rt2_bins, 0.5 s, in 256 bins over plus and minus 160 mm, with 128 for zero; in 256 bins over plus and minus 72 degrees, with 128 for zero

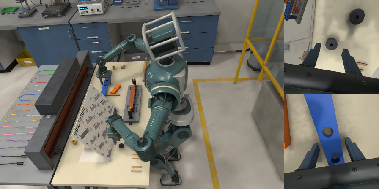R 527 -312 20, 0 4 -100, 100 1 0, 60. L 318 304 51, 0 1 -100, -100 0 0, 51. Base. Camera 54 1019 1099, 10 -73 -67, -99 -5 -9

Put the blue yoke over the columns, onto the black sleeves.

0 128 128 129 128 128 128 253 128 128 128 128 128 128 137 128 128 128
